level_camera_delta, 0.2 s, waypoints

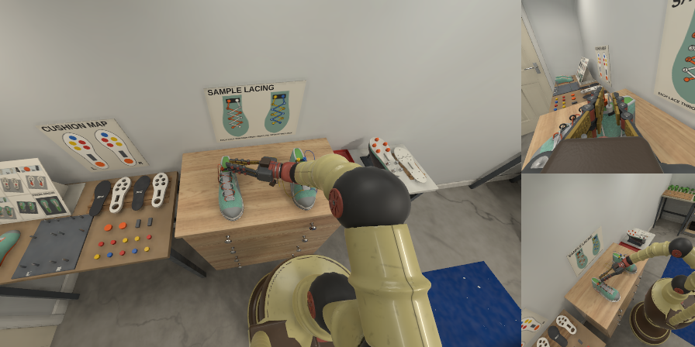R -111 630 492, -95 16 28, 29 5 96, 18. Camera 1730, 0 82 58, 100 -1 0

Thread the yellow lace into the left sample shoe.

R519483495487502490500
